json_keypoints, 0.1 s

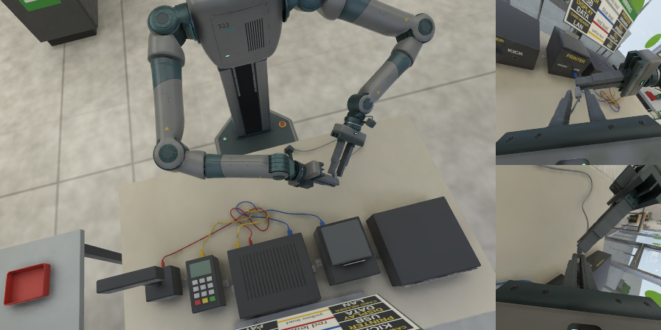R 628 194 977, 17 75 -64, 13 63 76, 7. L 592 213 977, 72 -54 -44, -16 -75 65, 31. Base. Camera 952 -88 2010, -42 0 -91, 22 97 -10
{"right": {"points": [608.4, 104.3, 1054.5, 626.6, 185.3, 966.8, 630.2, 202.3, 987.4]}, "left": {"points": [505.0, 277.4, 1029.6, 587.5, 194.0, 993.7, 595.9, 232.0, 960.8]}, "base": [0.0, 0.0, 0.000]}

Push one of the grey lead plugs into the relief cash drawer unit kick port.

{"right": {"points": [608.4, 104.4, 1054.2, 626.9, 187.5, 969.1, 629.6, 200.2, 984.4]}, "left": {"points": [506.0, 276.5, 1029.2, 591.0, 204.9, 982.9, 594.3, 219.9, 970.0]}}
